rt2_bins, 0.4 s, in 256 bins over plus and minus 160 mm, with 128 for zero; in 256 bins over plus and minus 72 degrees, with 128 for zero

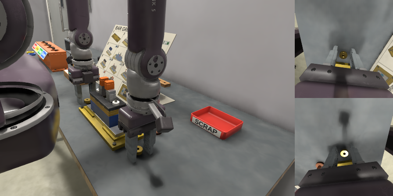R 298 -169 15, 0 1 -100, -100 -1 0, 40. L 292 180 15, 0 0 -100, 100 2 0, 40. Base. Camera 90 -442 317, 57 71 -42, 80 -60 6

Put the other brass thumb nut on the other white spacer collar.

0 129 128 128 128 128 128 255 128 128 128 128 128 128 255 128 128 128
